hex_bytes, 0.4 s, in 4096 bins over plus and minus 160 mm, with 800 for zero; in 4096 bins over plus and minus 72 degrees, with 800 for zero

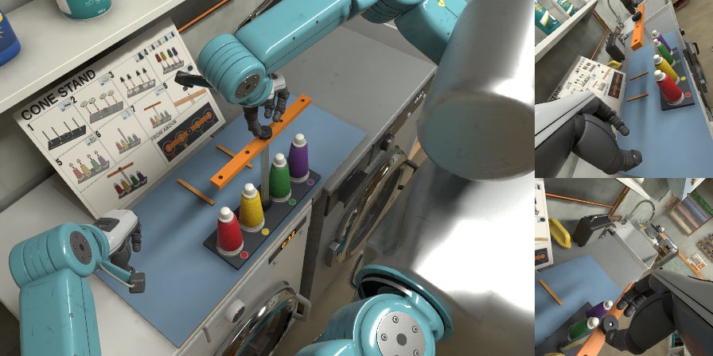R -8 562 557, 0 100 0, 51 0 86, 32, tips 15 23 124, 21 71 125, 4 71 125. L -221 645 332, 0 100 0, -6 0 -100, 15, tips 15 -26 125, 15 -68 125, 6 -43 74. Base. Camera 859, 0 79 61, 100 0 0

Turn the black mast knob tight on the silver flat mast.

7FE8097E08008007F29AB7FE7E580080080F8007FF811801800800800800800800D73800800800800800800800800800800800800
